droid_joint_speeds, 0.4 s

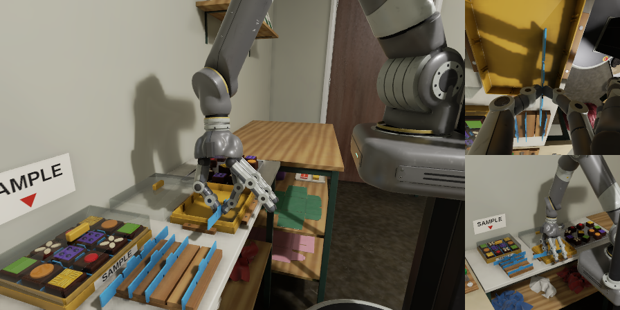R joints -32 29 -22 126 25 42 145, 448 135 50, -10 16 -98, -99 -10 9, 0, tips 0 -12 175, 30 120 161, 0 8 178, -30 120 161. Torso joints 706. Camera 241 657 336, 31 -91 -28, -95 -32 0

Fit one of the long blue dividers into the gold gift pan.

[-0.34, -0.06, -0.23, -0.02, -0.29, 0.06, 0.45, 1.00, 0.000, 0.003, -0.002, 0.000, -0.025, 0.017, 0.000, -0.002, -0.002, 0.000, -0.024, 0.016, 0.000]
